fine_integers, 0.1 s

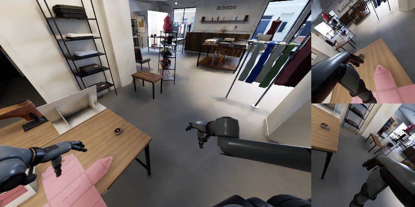R 395 -343 214, 0 0 -100, 100 0 0, 96, tips 17 -13 122, 29 106 123, 6 107 125, -18 107 121. L 462 271 217, 0 1 -100, -76 64 0, 96, tips 17 13 122, 29 -106 123, 6 -107 125, -18 -107 121. Base. Head -18 38. Camera 132 -28 716, 75 -25 -61, -31 -95 0
39464,-34271,21446,-22200,-22209,-1,9600,1682,-1269,12194,2906,10595,12350,560,10699,12461,-1797,10678,12108,46204,27078,21691,-13232,28440,57,9600,1693,1270,12194,2906,-10602,12348,560,-10697,12457,-1799,-10698,12102,0,0,0,-3167,6546

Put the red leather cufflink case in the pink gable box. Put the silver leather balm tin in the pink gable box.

39470,-34223,21460,-22204,-22214,4,9600,1682,-1266,12195,2905,10593,12351,560,10697,12462,-1797,10676,12109,46215,27102,21674,-13206,28435,60,9600,1685,1265,12195,2906,-10598,12349,560,-10690,12459,-1799,-10702,12099,1002,61,1281,-3166,6546
